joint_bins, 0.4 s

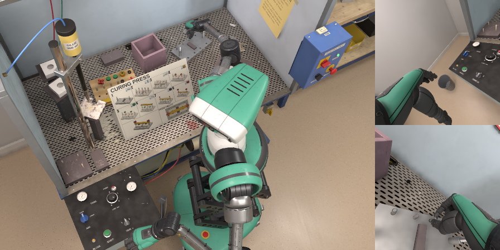R joints 110 126 -120 52 97 -30 -3, 18 -881 57, 1 -5 -100, 32 -94 5, 0, tips 17 38 124, 16 57 125, 6 45 62, -10 43 56, -22 42 50. L joints 12 55 18 137 56 -99 29, 410 314 254, 0 0 -100, -100 0 0, 96, tips 15 12 123, 21 -106 124, 4 -106 125, -13 -107 122, -28 -104 102. Torso joints 244. Base. Camera 366 724 1758, -12 -50 -86, -99 17 4

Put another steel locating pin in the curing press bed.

134 127 124 123 129 129 124 0 127 128 128 128 128 128 128 128 128 128 128 128 128 128 128 128 128 128 128 128 128 128 255 128 128 128 128 128 128 128 128 128 128 128 128 128 128 128 128 128 128 128
